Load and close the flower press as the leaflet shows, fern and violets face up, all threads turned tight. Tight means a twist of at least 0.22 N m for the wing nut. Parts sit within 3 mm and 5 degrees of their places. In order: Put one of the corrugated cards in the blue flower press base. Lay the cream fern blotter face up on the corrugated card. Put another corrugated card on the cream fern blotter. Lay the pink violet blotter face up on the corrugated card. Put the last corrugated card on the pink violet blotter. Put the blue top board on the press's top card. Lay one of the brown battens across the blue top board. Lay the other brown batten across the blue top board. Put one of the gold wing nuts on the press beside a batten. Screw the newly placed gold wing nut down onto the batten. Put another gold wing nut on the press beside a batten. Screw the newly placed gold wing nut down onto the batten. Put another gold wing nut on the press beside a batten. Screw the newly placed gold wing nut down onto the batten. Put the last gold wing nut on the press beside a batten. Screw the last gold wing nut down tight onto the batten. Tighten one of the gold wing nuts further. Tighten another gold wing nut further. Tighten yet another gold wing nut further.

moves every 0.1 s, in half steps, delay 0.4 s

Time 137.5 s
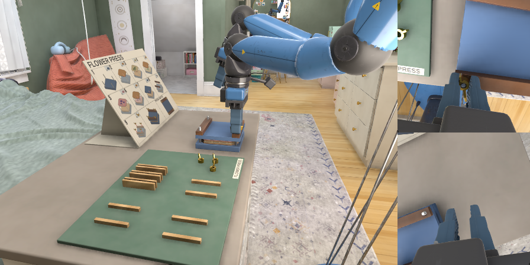C521 R515552502469594515544500590020e602520459 L525575447500600500546500589015e569511381

L500500500500602500500
L500500500500602500500
L500500500500602500500
L500500500500602500500
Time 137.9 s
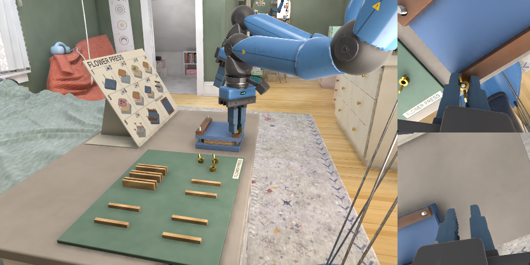C521 R515552502469594515544500590020e602520459 L525575447500600500595500530015e569511381

L500500500500602500500
L500500500500602500500
L500500500499602502500
L500500500499602502500
